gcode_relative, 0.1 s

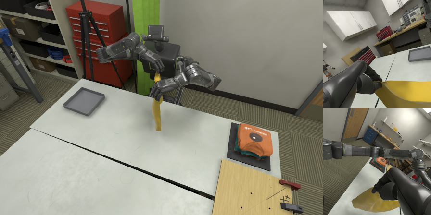R 413 96 347, -6 16 -99, 1 99 16, 0, tips 10 60 116, 20 40 122, 4 72 125, -13 72 122, -28 74 109. L 632 177 346, 14 -39 -91, -57 72 -40, 0, tips 15 -40 125, 22 -50 126, 7 -49 126, -13 -47 121, -28 -49 109. Base. Camera 1309 436 1026, -65 -22 -73, -34 94 2

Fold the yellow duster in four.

G4 P0
